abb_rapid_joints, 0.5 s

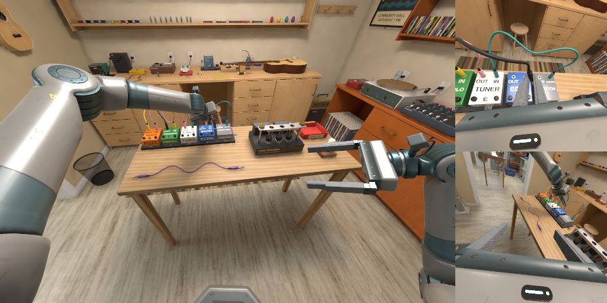R joints 16 43 20 133 -77 87 -28, 461 -249 239, 35 84 -42, 94 -32 13, 128. L joints 105 21 -123 80 54 -41 104, 895 119 156, 76 -8 -64, 16 -94 30, 12. Torso joints 666. Camera 139 1 579, 75 2 -67, 2 -100 0
T_ROB_R: MoveAbsJ [16.0,43.0,19.7,133.2,-76.7,86.8,-27.8], vmax, fine, tool0;
T_ROB_R: g_MoveTo 128.0;
T_ROB_L: MoveAbsJ [104.6,20.5,-122.8,79.6,53.9,-41.0,104.1], vmax, fine, tool0;
T_ROB_L: g_MoveTo 12.4;
Set_torso [666.3];

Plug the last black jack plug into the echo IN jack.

T_ROB_R: MoveAbsJ [16.0,43.0,19.8,133.4,-76.7,86.8,-27.7], vmax, fine, tool0;
T_ROB_L: MoveAbsJ [98.3,11.3,-122.4,65.2,49.1,-50.5,90.2], vmax, fine, tool0;
T_ROB_L: g_MoveTo 0.3;
